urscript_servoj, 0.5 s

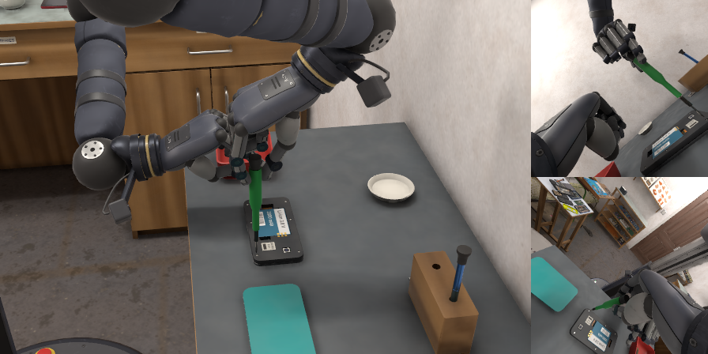R joints 74 24 -102 71 107 -100 -153, 449 -160 1021, -10 10 -99, -95 -32 7, 0, tips 14 38 124, 17 62 125, 7 45 63, -10 43 56, -21 39 54. L joints 16 -1 -86 65 -80 -91 103, 440 -47 961, 84 23 -49, -52 3 -86, 0, tips 21 -44 81, 17 -48 124, 6 -44 74, -10 -40 66, -23 -38 60. Torso joints 921. Base. Camera 509 -868 1489, -6 83 -56, 100 7 -1
servoj([1.2841, 0.4151, -1.7835, 1.2365, 1.8722, -1.7481, -2.6767]) # right
rq_move(254) # right
set_thumb([0.014, 0.038, 0.124]) # right
set_index([0.017, 0.062, 0.125]) # right
set_middle([0.007, 0.045, 0.063]) # right
set_ring([-0.010, 0.043, 0.056]) # right
set_little([-0.021, 0.039, 0.054]) # right
servoj([0.2764, -0.0164, -1.4968, 1.1313, -1.3950, -1.5943, 1.8064]) # left
rq_move(255) # left
set_thumb([0.021, -0.044, 0.081]) # left
set_index([0.017, -0.048, 0.124]) # left
set_middle([0.006, -0.044, 0.074]) # left
set_ring([-0.010, -0.040, 0.066]) # left
set_little([-0.023, -0.038, 0.060]) # left
set_torso([0.921])
set_base([0.000, 0.000, 0.0000])

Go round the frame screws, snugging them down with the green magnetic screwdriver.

servoj([1.2783, 0.4098, -1.7834, 1.2262, 1.8685, -1.7460, -2.6807]) # right
rq_move(255) # right
set_thumb([0.018, 0.060, 0.115]) # right
set_index([0.019, 0.040, 0.117]) # right
set_ring([-0.010, 0.044, 0.056]) # right
set_index([0.017, -0.048, 0.125]) # left
set_middle([0.006, -0.044, 0.075]) # left
set_base([0.000, 0.000, -0.0002])
